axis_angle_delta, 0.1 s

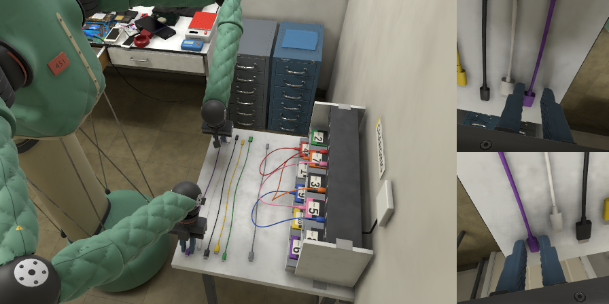R 570 -305 17, 1 -31 -95, 100 2 0, 17. L 556 166 22, -1 31 -95, -100 -3 0, 21. Base. Camera 842 -772 1080, -17 63 -76, 97 23 -3

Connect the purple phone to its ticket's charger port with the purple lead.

right position: -0.1 0.0 -0.3; rotation: 0.95 -0.20 0.25 0.1
left position: 0.1 0.0 -0.5; rotation: -0.87 0.30 0.38 0.1
base: 0.0 0.0 0.0
